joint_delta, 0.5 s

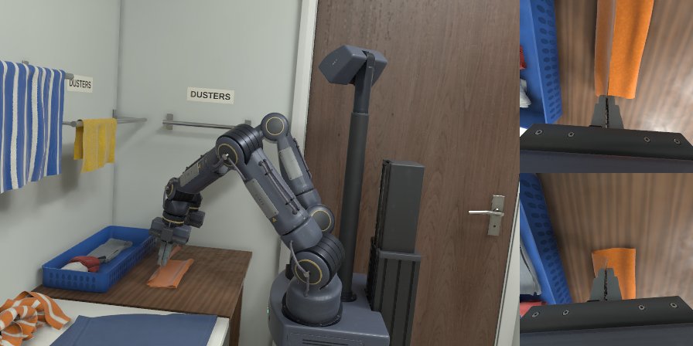R joints -18 29 -17 101 -18 41 105, 506 -200 76, 20 0 -98, -98 0 -20, 2. L joints -22 43 9 91 -38 52 -37, 505 6 76, 20 0 -98, -98 0 -20, 2. Torso joints 420. Base. Camera 131 1373 552, 8 -99 -13, -99 -9 8

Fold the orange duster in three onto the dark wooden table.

R466485454616446343559499 L446488443607414384621498 B500500500
